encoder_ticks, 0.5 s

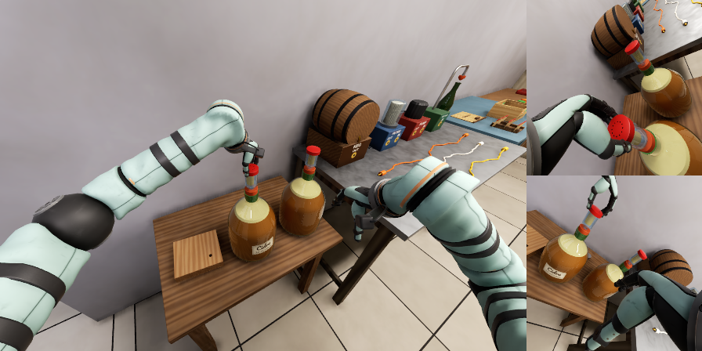R joints 35 55 -1 144 118 -150 115, 385 -256 1041, 0 0 -100, 100 0 0, 81, tips 13 -10 103, 18 89 104, 3 90 105. L joints 86 21 -48 75 81 -95 64, 589 -59 1054, 0 0 -100, -88 48 0, 38, tips 12 -15 105, 18 -66 105, 2 -65 105. Torso joints 250. Base. Camera 145 -17 1387, 77 -14 -63, -17 -99 2
2442,2674,2040,3689,3386,340,3359,81,13,-10,103,18,89,104,3,90,105,3028,2288,1497,2901,2970,967,2772,38,12,-15,105,18,-66,105,2,-65,105,250,0,0,2048

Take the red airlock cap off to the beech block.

2441,2677,2040,3693,3387,341,3362,81,13,-10,103,18,89,104,3,90,105,3040,2291,1501,2902,2984,953,2779,23,20,-67,74,17,-27,89,4,-41,97,250,0,0,2048
